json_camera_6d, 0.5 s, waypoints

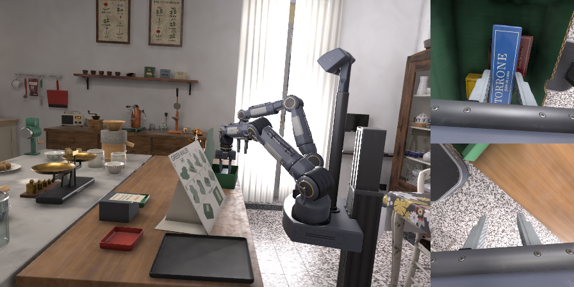R 165 47 1896, -6 99 14, -70 -14 70, 45. L 53 155 1696, -5 99 15, 99 7 -13, 35. Base. Camera 463, 6 -99 -15
{"right": {"position": [0.165, 0.047, 1.896], "rotation": [-0.712, 0.060, -0.699, -0.700, -0.139, 0.701], "gripper": 0.045}, "left": {"position": [0.053, 0.155, 1.696], "rotation": [0.140, -0.140, 0.980, 0.989, 0.074, -0.130], "gripper": 0.035}, "base": [0.000, 0.000, 0.000]}

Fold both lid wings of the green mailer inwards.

{"right": {"position": [0.165, 0.047, 1.897], "rotation": [-0.715, 0.060, -0.697, -0.697, -0.142, 0.703], "gripper": 0.045}, "left": {"position": [0.054, 0.150, 1.694], "rotation": [0.140, -0.141, 0.980, 0.989, 0.075, -0.131], "gripper": 0.050}, "base": [0.000, 0.000, 0.000]}
